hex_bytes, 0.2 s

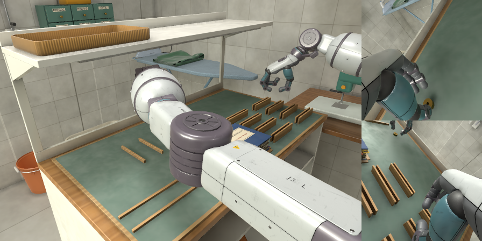R 414 394 1108, 0 100 0, -97 0 25, 14, tips 24 34 133, 26 82 135, 9 54 93. L -97 465 964, 0 100 0, 7 0 -100, 35, tips 22 -30 153, 34 -85 155, 9 -86 155. Base. Camera 519, -1 43 90, 100 2 0

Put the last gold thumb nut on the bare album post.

800800800800800800E288008008008008008008008008007F581D83580A7F57F2B5B800800800800800800800800800800800800
